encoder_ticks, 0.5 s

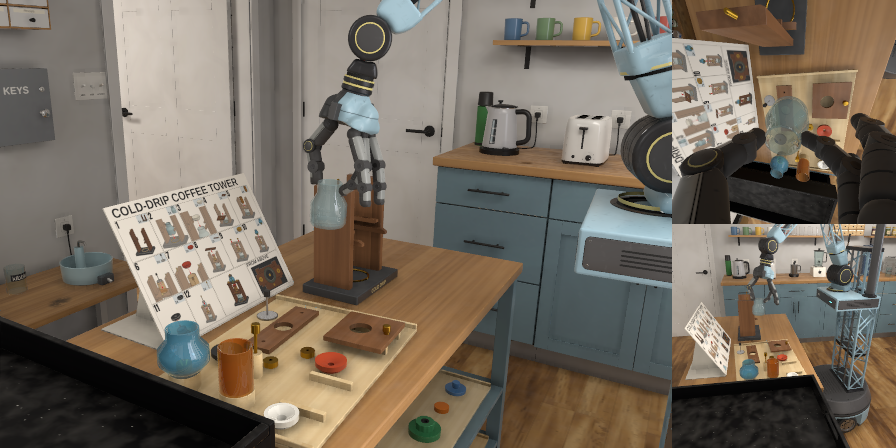R joints -12 16 10 116 -2 34 -151, 638 224 1113, 22 11 -97, -97 12 -20, 44, tips 0 -36 176, 30 96 176, 0 31 178, -30 98 175. Torso joints 548. Camera 105 1268 1358, 43 -86 -28, -89 -45 1
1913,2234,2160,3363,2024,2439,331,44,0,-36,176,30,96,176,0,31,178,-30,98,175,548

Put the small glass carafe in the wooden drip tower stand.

2001,2176,2130,3331,2047,2519,290,29,0,-23,173,30,95,176,0,10,172,-30,99,175,548
